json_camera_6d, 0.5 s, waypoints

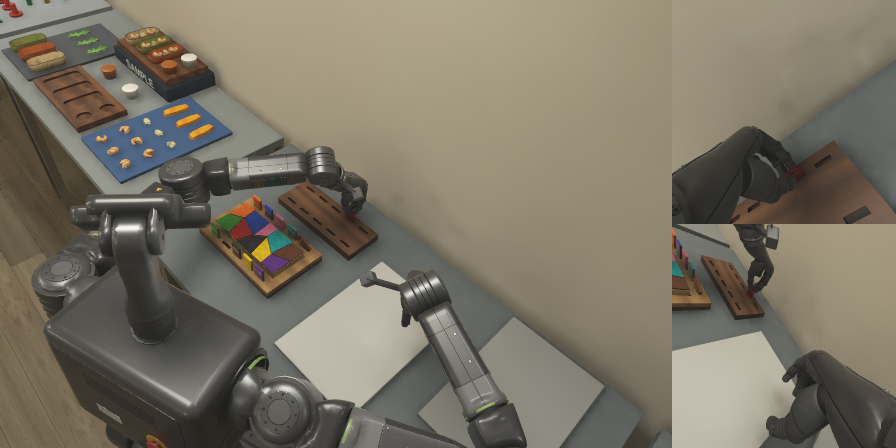R 153 178 1048, -7 68 73, 30 -68 67, 34, tips 15 13 124, 15 81 126, 6 43 74, -10 40 66, -22 39 60. L 40 -39 1313, -6 69 72, -72 47 -51, 4, tips 15 -36 125, 24 -55 126, 7 -53 126, -10 -41 66, -21 -39 60. Base. Camera 986, 6 -69 -73
{"right": {"position": [0.153, 0.178, 1.048], "rotation": [-0.951, -0.265, 0.162, 0.303, -0.679, 0.668], "gripper": 0.034, "thumb": [0.015, 0.013, 0.124], "index": [0.015, 0.081, 0.126], "middle": [0.006, 0.043, 0.074], "ring": [-0.010, 0.040, 0.066], "little": [-0.022, 0.039, 0.060]}, "left": {"position": [0.040, -0.039, 1.313], "rotation": [0.693, 0.551, -0.466, -0.719, 0.475, -0.508], "gripper": 0.004, "thumb": [0.015, -0.036, 0.125], "index": [0.024, -0.055, 0.126], "middle": [0.007, -0.053, 0.126], "ring": [-0.010, -0.041, 0.066], "little": [-0.021, -0.039, 0.060]}, "base": [0.000, 0.000, 0.000]}

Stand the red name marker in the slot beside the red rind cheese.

{"right": {"position": [0.153, 0.177, 1.048], "rotation": [-0.951, -0.265, 0.162, 0.303, -0.679, 0.668], "gripper": 0.034, "thumb": [0.015, 0.013, 0.124], "index": [0.015, 0.081, 0.126], "middle": [0.006, 0.043, 0.074], "ring": [-0.010, 0.040, 0.066], "little": [-0.021, 0.039, 0.060]}, "left": {"position": [0.041, -0.049, 1.303], "rotation": [0.693, 0.551, -0.466, -0.719, 0.474, -0.509], "gripper": 0.000, "thumb": [0.016, -0.048, 0.121], "index": [0.023, -0.050, 0.124], "middle": [0.005, -0.047, 0.123], "ring": [-0.010, -0.041, 0.063], "little": [-0.020, -0.039, 0.057]}, "base": [0.000, 0.000, 0.000]}
